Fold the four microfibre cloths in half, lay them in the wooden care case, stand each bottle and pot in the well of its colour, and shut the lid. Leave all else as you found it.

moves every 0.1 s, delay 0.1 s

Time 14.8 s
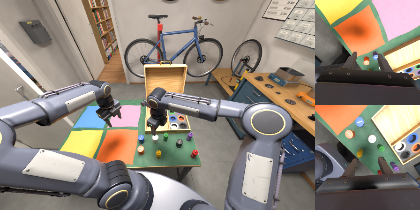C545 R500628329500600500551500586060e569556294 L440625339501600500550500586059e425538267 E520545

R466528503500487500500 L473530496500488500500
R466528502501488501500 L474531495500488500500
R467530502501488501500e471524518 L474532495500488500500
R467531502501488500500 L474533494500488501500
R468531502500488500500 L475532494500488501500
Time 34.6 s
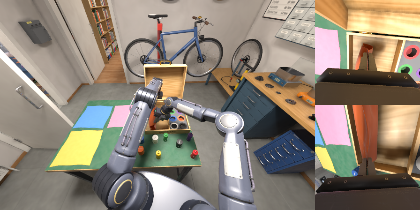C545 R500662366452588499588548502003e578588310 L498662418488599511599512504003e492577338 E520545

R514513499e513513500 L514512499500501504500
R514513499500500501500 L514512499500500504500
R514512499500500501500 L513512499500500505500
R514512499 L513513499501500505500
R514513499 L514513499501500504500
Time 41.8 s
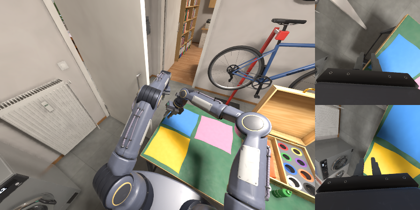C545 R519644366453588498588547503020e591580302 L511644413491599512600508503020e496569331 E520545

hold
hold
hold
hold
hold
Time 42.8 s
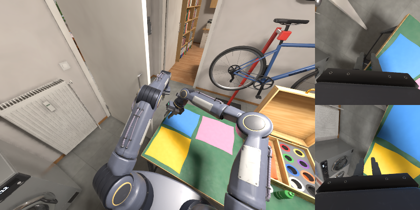C545 R521644366454589500589546498027e592578301 L511644413492599512600509498020e495570332 E520545

R518500494497511497500 L506500498499511500500
R521500494497513497500 L506500498499513500500
R524501494497514496500 L507500497499515499500
R527501494496516496500 L508501497498517499500
R526501494496516496500 L508501497498517500500
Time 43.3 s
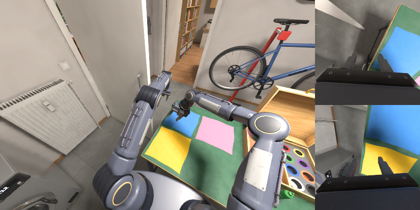C545 R532645363460592505588540475060e596571295 L515645413495599511596508474060e494570333 E520545

R525502495496516496500 L508502497498516500500
R525502496496516495500e504492492 L507502497498516500500
R523502496496516495500e503493493 L507502497498517500500
R522502497496517496500 L507502497498517500500
R521503497496517496500 L508503496498517499500
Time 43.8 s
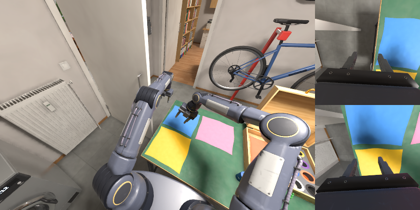C545 R546647361470595508579530446060e598566290 L519647412498600508583506444060e493573334 E520545

R520502498496516495500 L507503496498516499500
R519503499496516495500 L506503496498516500500
R518503500496516496500 L506503496498517500500
R517503501496517496500 L507504496498517500500
R514503502497516496500 L506504496499516500500
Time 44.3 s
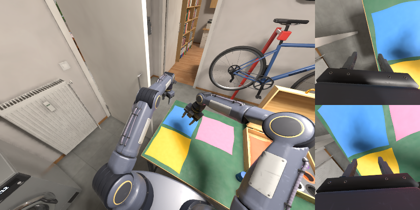C545 R556649361480598509559519422060e596563288 L523649410501600504561503421060e493576336 E520545

R513504502497515497500 L505504495499516500500
R512505503497515498500 L505504495499516500500
R512506504498516498500 L506506496500516500500
R512507504498516498500 L506507496500515500500
R511508504498515499500e499507506 L505508495500515501500
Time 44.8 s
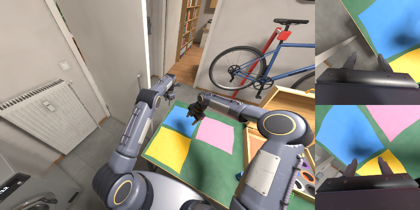C545 R563652364488599508534512407060e593563290 L526652409502600502535502406060e494577337 E520545

R511509504498515499500e499508507 L505509496500516501500
R512510505498516498500e498508508 L505511496500516500500
R511511505498516498500e496508509 L505511496500516500500
R510512505498515499500 L505512496500515500500
R510513505498515499500 L505513496500515501500
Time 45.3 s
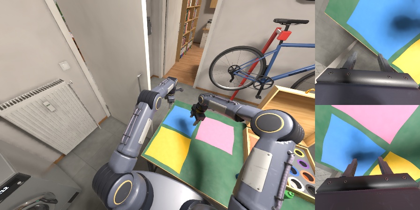C545 R570657367493599507506507400060e592566294 L529658407501600502506502400060e495580337 E520545

R511514507498515498500 L504514496500515501500
R510515507498515498500 L505514496499515500500
R509515507498516499500 L504515496499515500500
R509516507498516499500 L504516496500516501500
R509516507498515499500 L505516496500516501500
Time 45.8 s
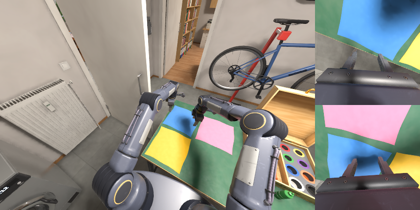C545 R575666371496600504477503403060e589573299 L532666406501600500477500403060e496584339 E520545

R507515507498514499500 L505515496500514500500
R506514507499513499500 L503514496500512500500
R505512506499511498500 L502511497500511500500
R504510505499509499500 L503509497500509500500
R503508504499507499500 L502508497500507500500
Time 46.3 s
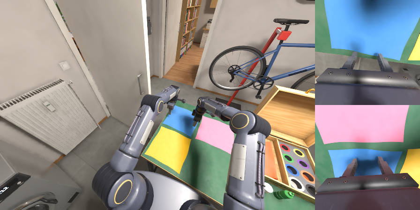C545 R579674375499600501454500411060e586580304 L534674404500600500454500411060e497588340 E520545

R503506502499506499500 L501506497500506500500
R501503501 L500503498
hold
hold
hold
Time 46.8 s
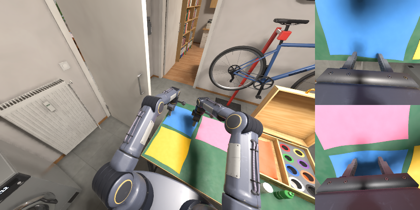C545 R580676376500600500448500414060e585582306 L535676404500600500448500414060e497589340 E520545

R499504499 L500504499
R499509499 L499509499
R500511499 L499511499
R500509499 L499508499
R499506499 L499506499
R499503499 L499504499
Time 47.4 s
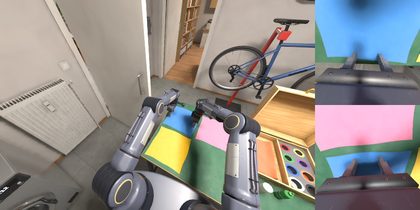C545 R580681376500600500448500414060e585585307 L535681404500600500448500414060e498592341 E520545

R500502499
R500501499 L500501499
R500501499
hold
hold
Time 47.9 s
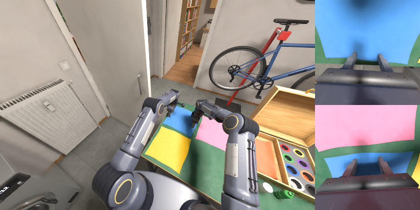C545 R580682377500600500448500414060e585586307 L535682404500600500448500414060e498593341 E520545

R500501499501500500497 L500501499501500500497
L500501499501500500496
L500501499500500500508
R500501499500500500497 L500501499500500500497
hold
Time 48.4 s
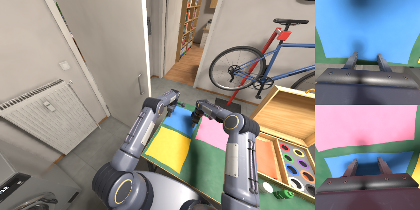C545 R580682377500600500448500414055e585586307 L535682404500600500448500414057e498593341 E520545

R500501499500500500497
hold
R500501499500500500497 L499501499500500500497
hold
R500501499500500500497 L500501498500500500497
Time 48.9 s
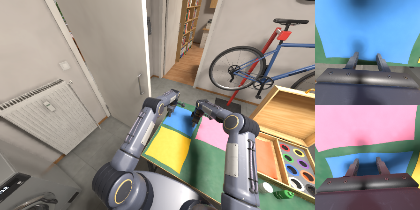C545 R580682377500600500448500414049e585586307 L535682404500600500448500414051e498593341 E520545

hold
R500501499500500500497 L500501499500500500497
hold
R499501499500500500497 L499501498500500500497
hold
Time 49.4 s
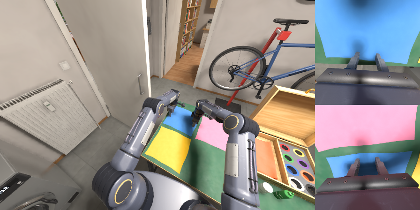C545 R580682377500600500448500415042e585586307 L535682404500600500448500414043e498593341 E520545

R499501499500500500497 L499501498500500500497
hold
R500501498500500500497 L500501499500500500497
hold
R500501499500500500497 L500501499500500500497
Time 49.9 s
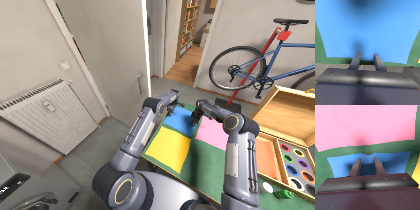C545 R580682377500600500448500415036e585586307 L535682404500600500448500414038e498593341 E520545

hold
R499501499500500500497 L499501498500500500497
hold
R499501499501500500497 L499501499500500500497
hold
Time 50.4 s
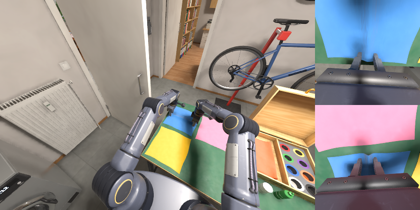C545 R580682377500600500448500415028e585586307 L535682404500600500448500414030e498593341 E520545

R500501499500500500497 L500501499501500500497
hold
R500501499500500500497 L500501499500500500497
hold
R500501499500500500497 L500501499500500499497
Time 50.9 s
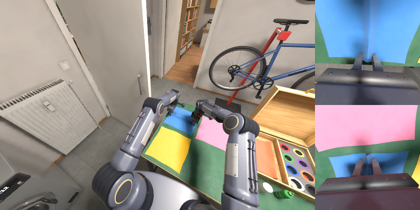C545 R580682377499600500448500415023e585586307 L535682404499600500448500414025e498593341 E520545

hold
R500501499500500500497 L499501499500500500497
hold
R500501499500500500497 L499501499501500500497
hold
